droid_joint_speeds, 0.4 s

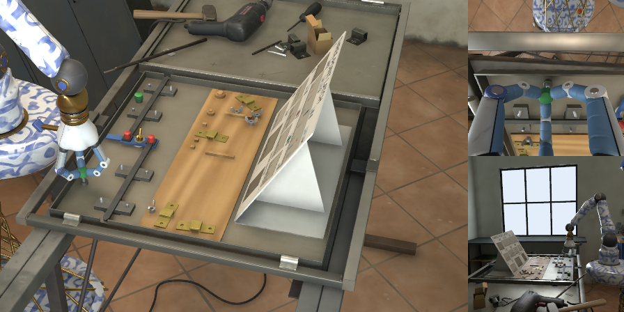R joints 80 20 61 133 -28 40 -59, 350 -134 935, 1 0 -100, 49 87 0, 16, tips 0 -16 132, 14 8 131, -15 8 132. Torso joints 542. Base. Camera 1014 -1362 2024, -20 77 -61, 97 26 1

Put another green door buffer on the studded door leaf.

[-0.04, 0.01, -0.04, 0.03, -0.03, -0.04, 0.06, 0.99, 0.000, 0.000, 0.000, 0.000, 0.000, 0.000, 0.000, 0.000, 0.000, 0.000, 0.000, 0.000, 0.000]
